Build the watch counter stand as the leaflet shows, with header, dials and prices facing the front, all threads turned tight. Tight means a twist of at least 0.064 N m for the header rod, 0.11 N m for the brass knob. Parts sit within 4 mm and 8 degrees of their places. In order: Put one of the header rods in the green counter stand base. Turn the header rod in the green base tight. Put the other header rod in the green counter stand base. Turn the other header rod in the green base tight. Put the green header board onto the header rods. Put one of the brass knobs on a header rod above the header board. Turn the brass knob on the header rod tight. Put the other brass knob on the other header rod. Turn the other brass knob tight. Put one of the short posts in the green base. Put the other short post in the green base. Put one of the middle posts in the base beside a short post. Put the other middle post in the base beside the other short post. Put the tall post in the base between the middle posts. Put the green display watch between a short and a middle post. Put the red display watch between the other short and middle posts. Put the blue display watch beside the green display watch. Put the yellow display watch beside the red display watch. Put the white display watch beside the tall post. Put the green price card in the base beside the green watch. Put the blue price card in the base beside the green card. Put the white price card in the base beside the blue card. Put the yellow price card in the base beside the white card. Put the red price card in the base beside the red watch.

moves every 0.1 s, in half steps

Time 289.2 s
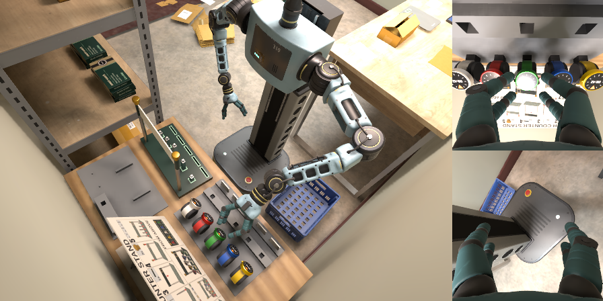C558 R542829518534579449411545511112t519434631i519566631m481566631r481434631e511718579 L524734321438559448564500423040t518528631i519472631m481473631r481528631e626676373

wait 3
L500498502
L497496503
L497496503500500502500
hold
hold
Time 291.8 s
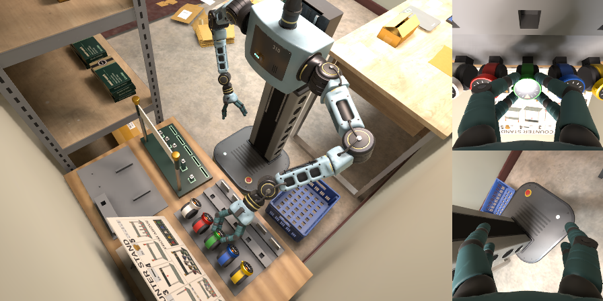C558 R542829518534579449411545511112t519434631i519566631m481566631r481434631e510718579 L518738317438559448564500423020t519518630i519482630m481477631r481522631e619676371

L500440502
L499400504
L499374514i500517493
L494366532500502500500t499488496i500520492m500526490r500475491
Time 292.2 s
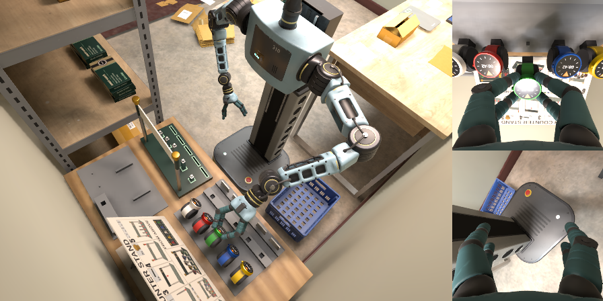C558 R542829517534579449411545511112t519434631i519566631m481566631r481434631e510718579 L518729317438559448564500423020t519518630i519481630m481478631r481522631e622672371

L487382561t499486495i500522490m500528488r500473489
L476406595t499484493i500525488m500531486r500470486
L467434624500502500500t500485494
L461454647
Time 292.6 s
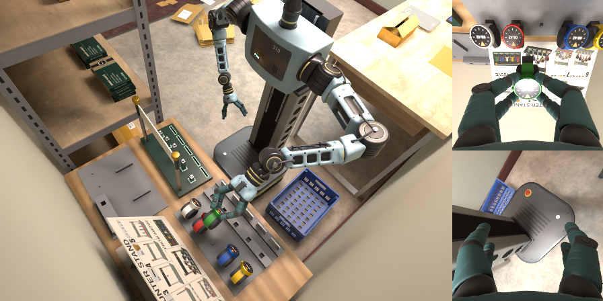C558 R542829517534579449411545511112t519434631i519566631m481566631r481434631e510718579 L516711327438559449564500423020t519518630i519482630m481478631r481522631e624669372

L457464660500504500500m500530486e471482493
L455470668e451476490
L455472670e435472488
L453476670e417474487
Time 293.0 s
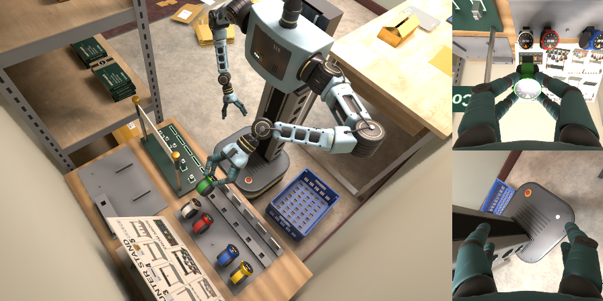C558 R542829518534579449411545511112t519434631i519566631m481566631r481434631e511718579 L508705355437559450562500422019t519517630i519482630m481478631r481522631e618666371

L448482666500504502500e397470492
L437490659
L424500652
L410510642500504500500
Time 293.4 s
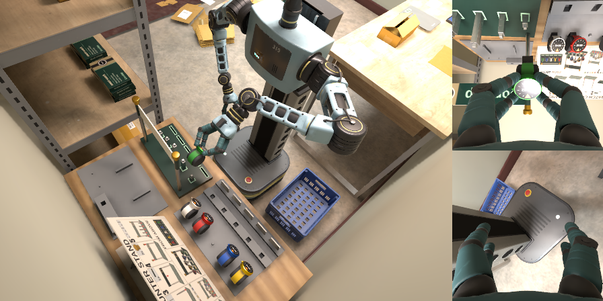C558 R542829518534579449411545511112t519434631i519566631m481566631r481434631e511718579 L499703380436559450562500421019t519517630i519482630m481478631r481522631e600661370

L399518637e331488540
L392524634500504500500e333498555
L388526633e340506571
L389528631500504502500e351516584
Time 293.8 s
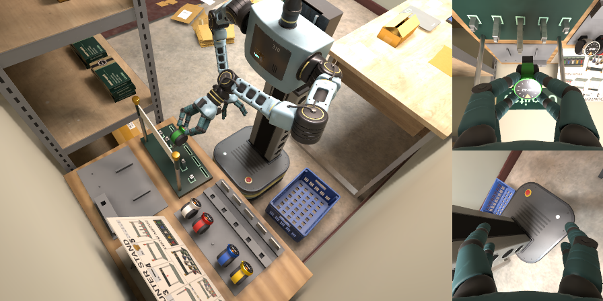C558 R542829518534579449411545511112t519434631i519566631m481566631r481434631e511718579 L482706402436559451561499420019t519517630i519482630m481478631r481522631e573660378

L394534624e367520592
L404542612501504502500
L424554590
L447568563i501524489m501530486r501470487
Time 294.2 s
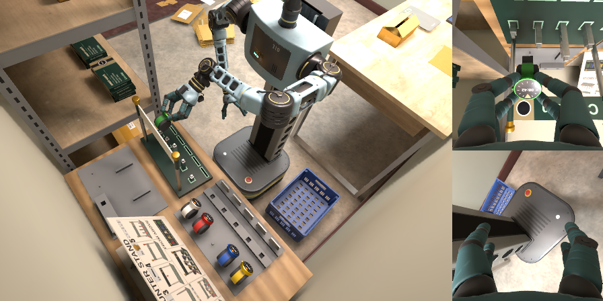C558 R542829518534579449411545511112t519434631i519566631m481566631r481434631e511718579 L467712419436559451560499420019t519517630i519482630m481478631r481522631e553664393

L470570538t499486495i501524489m501530486r501470487
L485562517i501524489m501530486r501470486
L497544505i501524489m501530486r501470486
Li501524489m501530486r501470486
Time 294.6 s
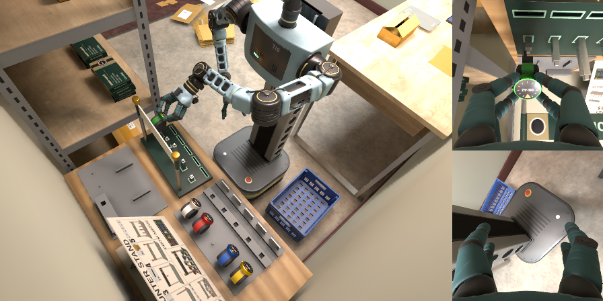C558 R542829518534579449411545511112t519434631i519566631m481566631r481434631e511718579 L461722425435559452559500419020t519518630i519482630m481478631r481522631e548671398

Li501524489m501530486r501470486
Li502524489m501530486r501470486
Li502524489m502530486r502470486
Li502524489m502530486r502470486
Li502524489m502530486r502470486
Li502524489m502530486r502470486
Li502524489m502530486r502470486
L505498497i502524489m502530486r502470486
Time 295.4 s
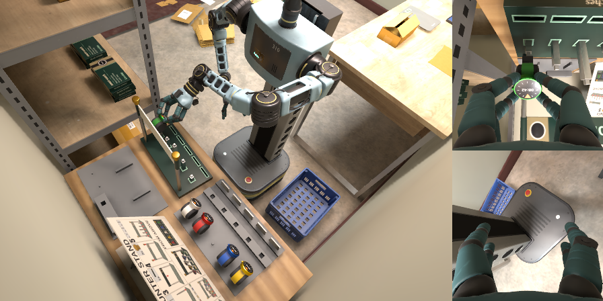C558 R542829518534579449411545511112t519434631i519566631m481566631r481434631e511718579 L461725425435559452559500419020t519518630i519482630m481478631r481522631e548671398

Li502524489m502530486r502470486
Li502524489m502530486r502470486
Li502524489m502530486r502470486
Li502524489m502530486r502470486
Lt499486495i502524489m502530486r502470486
Li502524489m502530486r502470486
Li502524489m502530486r502470486
Li502524489m502530486r502470486
L502500499498500501500i502524489m502530486r502470486
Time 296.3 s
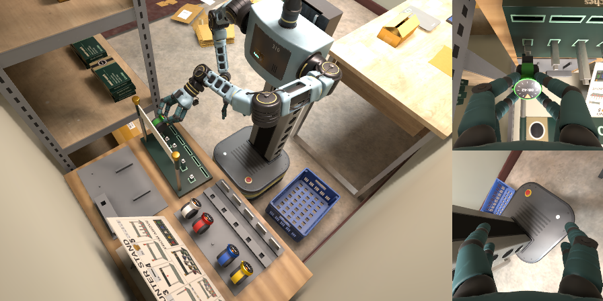C558 R542829518534579449411545511112t519434631i519566631m481566631r481434631e511718579 L462725425435559452559500419020t519518630i519482630m481478631r481522631e548671398

L504502501i502524489m502530486r502470486
L504508501i502524489m502530486r502470486
L504512501498500501500i502524489m502530486r502470486
L502514499i502524489m502530486r502470486
